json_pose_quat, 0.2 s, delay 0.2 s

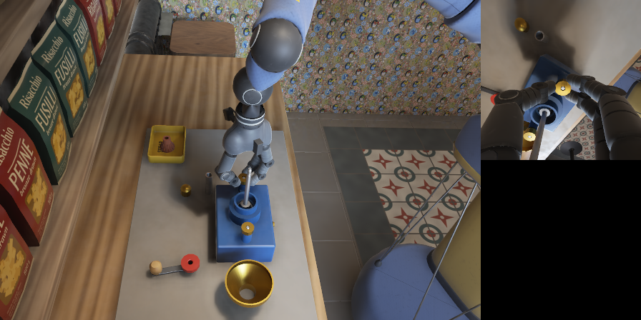R 774 -222 131, 0 0 -100, -99 -17 0, 15, tips 0 -19 175, 15 18 177, -15 18 177. Camera 1049 344 843, -29 -63 -72, -93 36 7
{"arm": {"position": [0.774, -0.222, 0.131], "rotation": [0.000, -0.765, 0.644, -0.001], "gripper": 0.015, "thumb": [0.000, -0.019, 0.175], "index": [0.015, 0.018, 0.177], "middle": [-0.015, 0.018, 0.177]}}

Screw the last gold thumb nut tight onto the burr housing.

{"arm": {"position": [0.773, -0.224, 0.133], "rotation": [0.002, -0.445, 0.896, -0.003], "gripper": 0.000, "thumb": [0.000, 0.009, 0.161], "index": [0.015, -0.003, 0.168], "middle": [-0.015, -0.003, 0.168]}}
